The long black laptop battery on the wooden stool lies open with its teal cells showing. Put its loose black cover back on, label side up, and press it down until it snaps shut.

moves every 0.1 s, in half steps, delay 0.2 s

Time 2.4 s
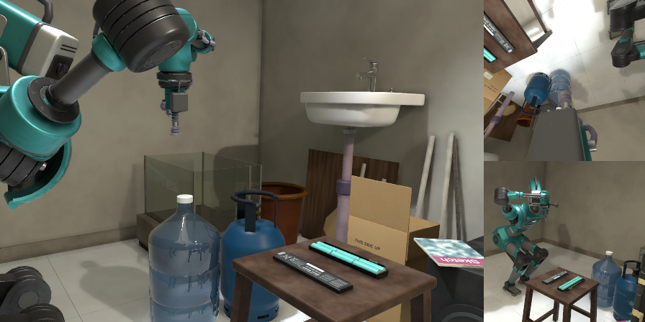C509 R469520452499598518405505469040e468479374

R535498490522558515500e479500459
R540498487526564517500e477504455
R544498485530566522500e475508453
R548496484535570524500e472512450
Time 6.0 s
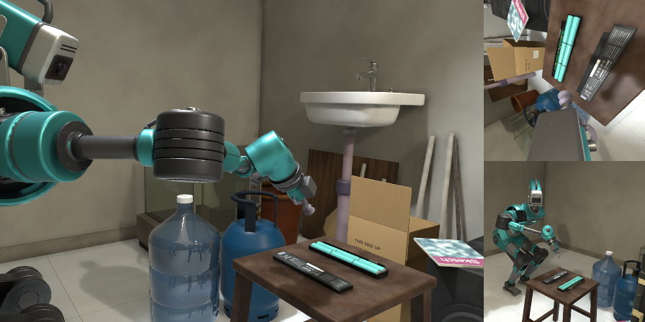C509 R540562461552577537472556422040e484519379

R500510502e502546498
R500528502e502600496
R502542498e500626500
R502542498e495624505
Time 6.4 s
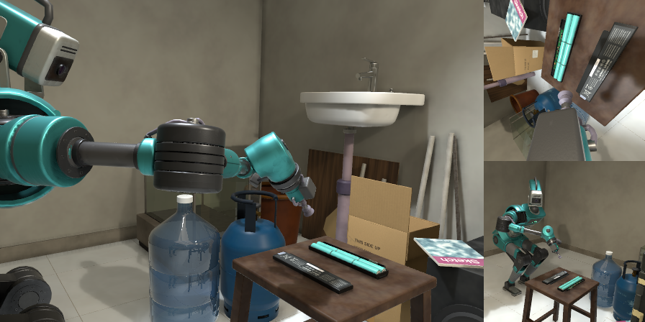C509 R540567461552577537472556422040e485529379

R502540500e492614513
R500534500e490606519
R500524500e485596524
R500512498e487566525
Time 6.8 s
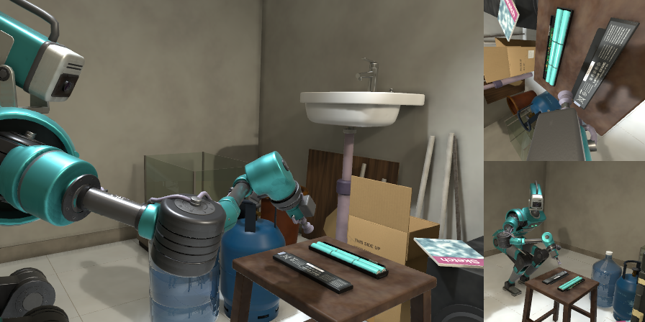C509 R540575461552577537472556422040e483554381

Re490532513
hold
hold
hold
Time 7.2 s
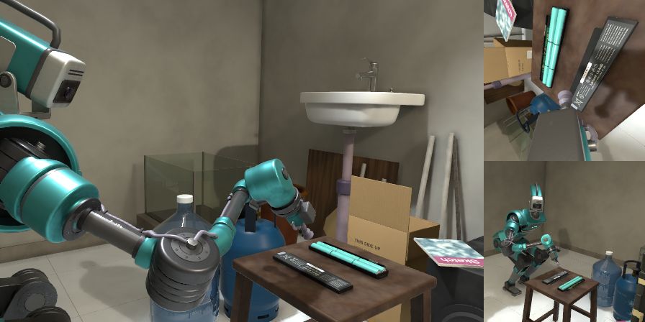C509 R540576461552577537473556422040e481564384

R521504511496496500500
R542510521492492499500
R561518531490486501500
R574520537488484501500
R578522539486484500500
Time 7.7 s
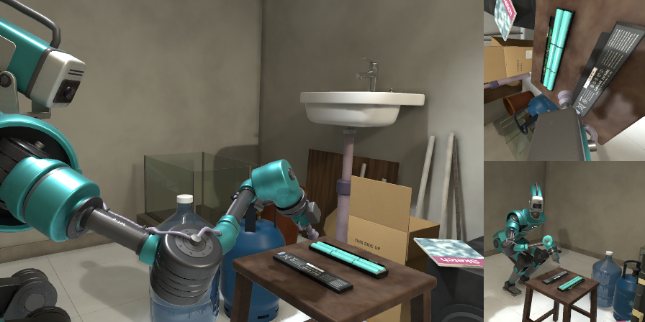C509 R546578464551578536476553419040e483562393

R576522539484484498500
R561528531488486499500
R542534521492492499500
R523532511496496498500
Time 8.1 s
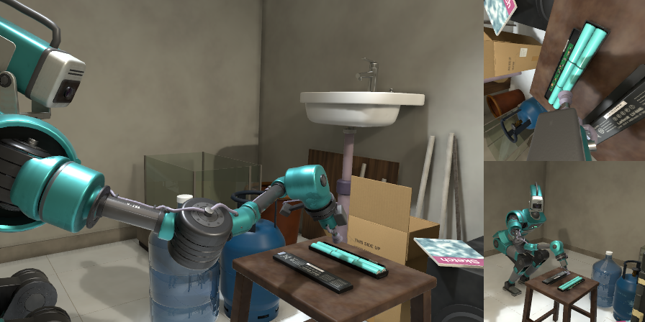C509 R564584473545583534487544411040e485554415

R509524505
R502520500
R500514500
R500510500
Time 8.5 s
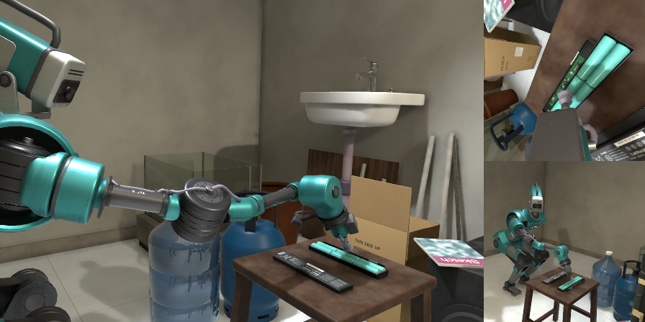C509 R567589474545583533489542410040e483552423

hold
R498502500
R494500497
R491500495
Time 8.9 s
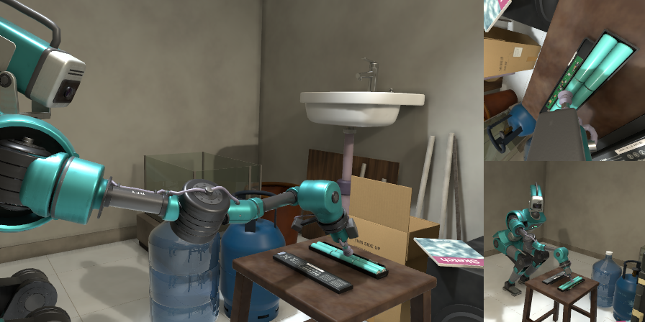C509 R567591474545583533489542410040e483553423

R489500493
hold
hold
R498500500
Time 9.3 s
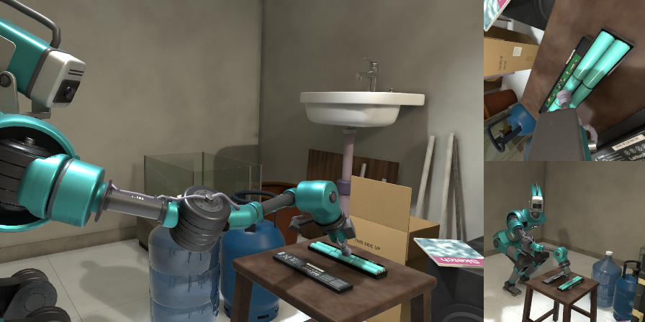C509 R565591473545583533489542410040e484556418

hold
R500502500
hold
hold
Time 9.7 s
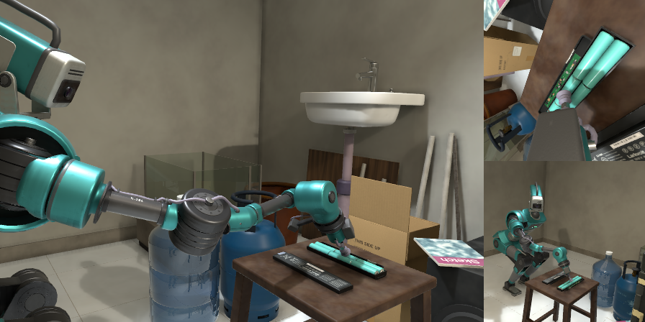C509 R565591473545583533489542410040e484556418

R494500497
R489502495
R483502492e504510464
R477500489
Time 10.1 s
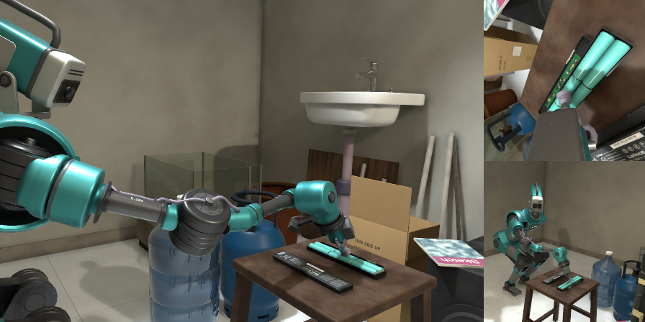C509 R564591473545583533489542410040e484557415

R474500485
R474500485
R473500487
R475500487
